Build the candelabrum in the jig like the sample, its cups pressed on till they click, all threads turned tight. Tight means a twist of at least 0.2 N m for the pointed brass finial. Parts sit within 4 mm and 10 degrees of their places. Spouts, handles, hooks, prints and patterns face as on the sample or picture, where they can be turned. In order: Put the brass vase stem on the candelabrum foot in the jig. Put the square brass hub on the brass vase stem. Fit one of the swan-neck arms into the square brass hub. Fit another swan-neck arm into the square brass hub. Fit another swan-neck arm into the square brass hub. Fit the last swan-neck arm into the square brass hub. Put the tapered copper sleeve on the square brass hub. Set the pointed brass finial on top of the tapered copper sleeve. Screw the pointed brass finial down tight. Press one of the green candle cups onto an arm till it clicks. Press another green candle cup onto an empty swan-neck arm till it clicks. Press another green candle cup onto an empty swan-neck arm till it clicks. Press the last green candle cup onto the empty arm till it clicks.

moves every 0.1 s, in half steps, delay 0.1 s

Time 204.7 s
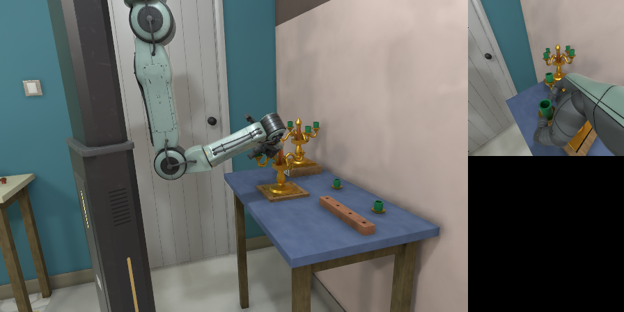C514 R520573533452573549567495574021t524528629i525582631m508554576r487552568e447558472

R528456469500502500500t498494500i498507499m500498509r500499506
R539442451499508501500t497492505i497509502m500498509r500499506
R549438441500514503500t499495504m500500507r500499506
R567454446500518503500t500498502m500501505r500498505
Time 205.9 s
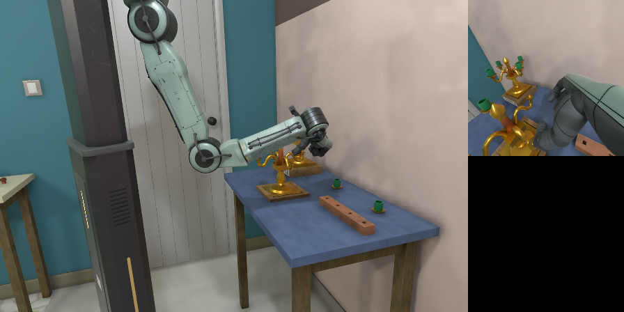C514 R570571520469571563589498545033t521520632i521592633m508553589r487548580e478553470

R584562512497520500500
R582564512499520499500
R582568512499520499500
R580570516499520499500
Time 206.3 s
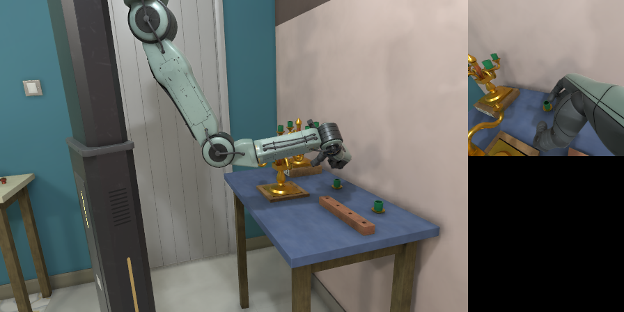C514 R586583522476571566594500535033t521520632i521592633m508553589r487548580e486550471

R573572520499520499500
R564572525497518500500
R553568530497516500500
R534554534497512497500
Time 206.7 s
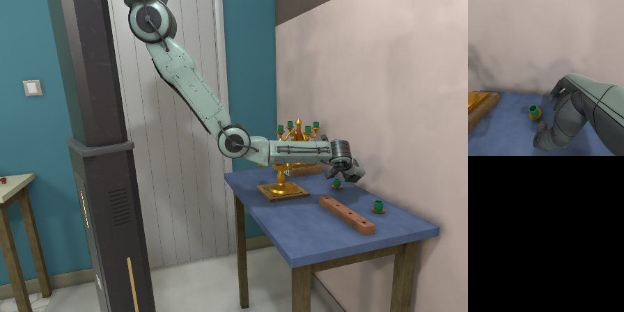C514 R604600528484571569598501521033t521520632i521592633m508553589r487548580e500542474

R516538532497508497500
R505524523
R499512514
R498504507
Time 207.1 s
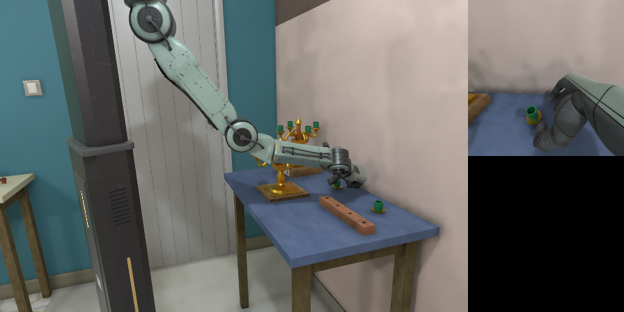C514 R606605532487571569598500518033t521520632i521592633m508553589r487548580e503540477

hold
hold
hold
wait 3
R496514522t501504497i501496497
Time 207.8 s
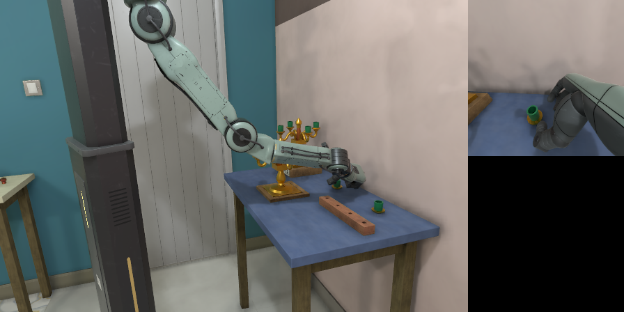C514 R606606533487572569598500518033t521520632i521592633m508553589r487548580e503540477

R492526545t501505497i501495497
R492528551t501505498i501495498
R494522541i500496500
R496512522i500495500
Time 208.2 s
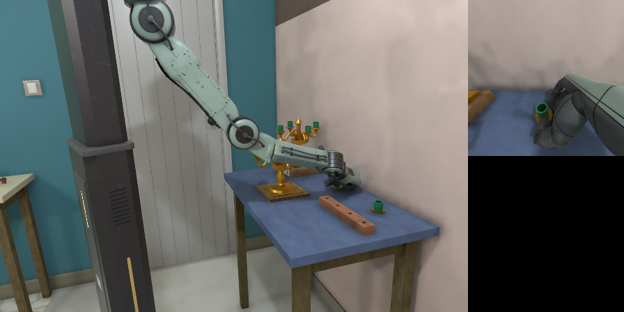C514 R605611542487572569598500518025t522525629i522587630m508553589r487548580e504539480

Ri501495500
Rt500504500i501495500
Rt500504500i501495500
Rt499504500i500495500
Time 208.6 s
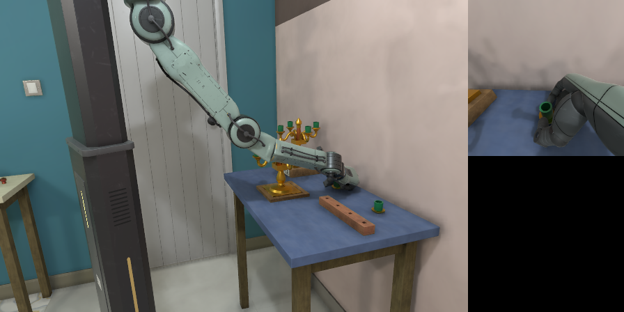C514 R604612543487572569598500518019t523528629i523580630m508553589r487548580e505538482

Rt499503500i500495500
Rt500503500i501495500
Rt500499500i500499500
Rt501507497i501493496m500500498r500500498
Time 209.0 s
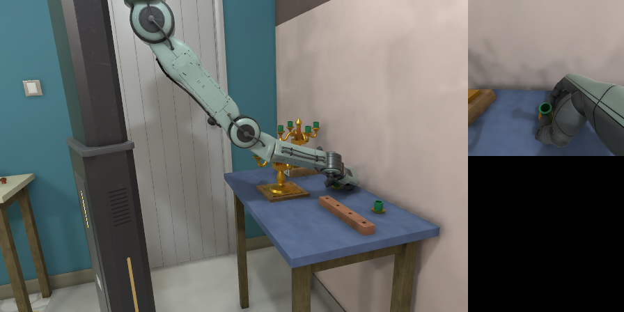C514 R604612543487572569598500518014t522531629i524576631m508553589r487548580e505538482

Rt502516493i503485492m500500496r500500496
Rt502522490i504481489
Rm500500496r500500496
R500500500t502522490i504478489m500500496r500500497
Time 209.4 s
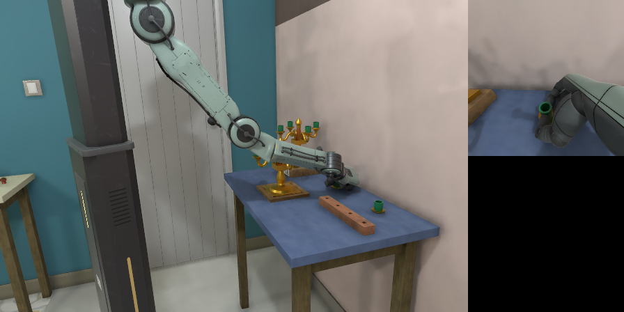C514 R604612543487572569598500518012t523533629i525575630m508553585r487548576e505538482

Ri503478488m500500496r500500497
R500496500m500500496r500501497
R497482500
R494464500500502500500t501522489m500500497r500501497
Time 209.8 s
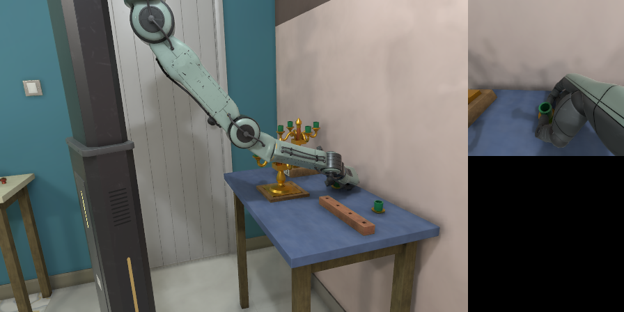C514 R604611543487572569598500518012t523533629i524575631m508553580r487549572e505538482

R485452498500504500500m500500497r500501497
R475448493499504501500
R469450493499504501500m500501498r500501498
R463450493499506501500
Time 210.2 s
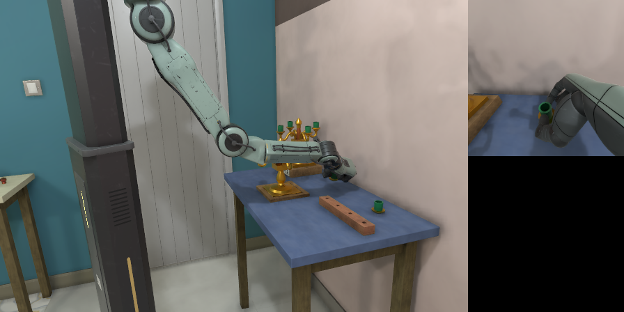C514 R600600542489572568599501515011t523534629i525576631m508553577r487550569e495545481

R456452491500508503500
R454450488500508503500
R450446487499510501500
R445442485499512501500
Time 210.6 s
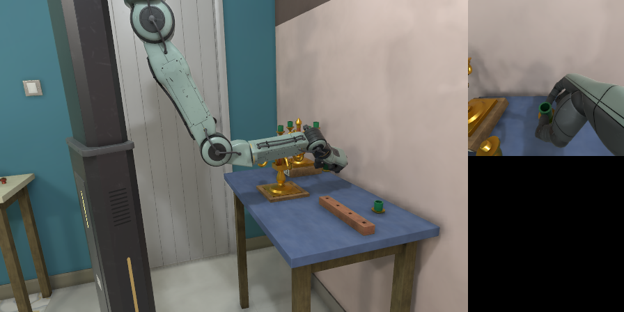C514 R589588539494574568600502507012t523534629i525576631m508554576r487551568e478552478

R440438482500514503500
R434434476498516504500
R434436476498516504500
R437438479498514504500
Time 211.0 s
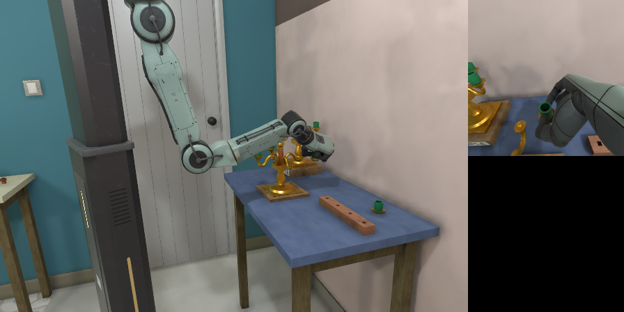C514 R577575535501574567600503495012t523534629i525576631m508554576r487551568e467556476

R448452494500510503500
R467472514500506503500
R486488523500504503500
R496498520
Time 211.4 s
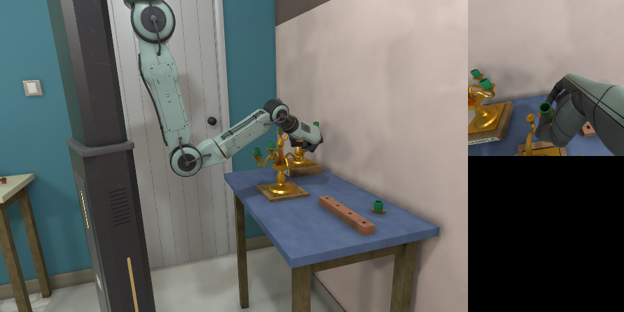C514 R568566535505575566599505487012t523534629i525576631m508554576r487551568e458557475

R501500510
R500500503500498500500
hold
R500500500
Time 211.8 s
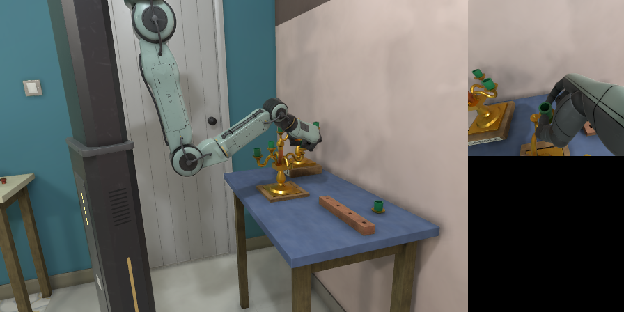C514 R568566536505575566599505487012t523534629i525576631m508554576r487551568e458557476

hold
hold
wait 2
R502500520
R504502543503500500500
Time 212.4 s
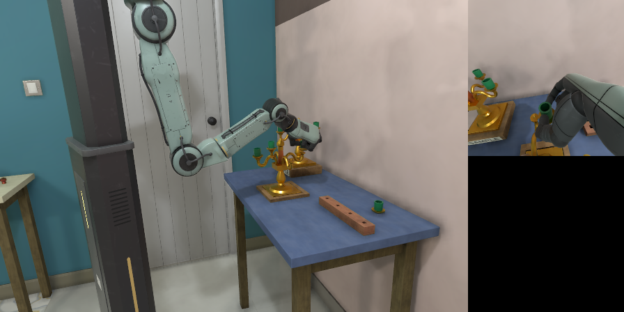C514 R568566537504575566599505487012t523534629i525576631m508554576r487551568e458557476

R505504547
R507504540503500500500
R503504521
R500500506
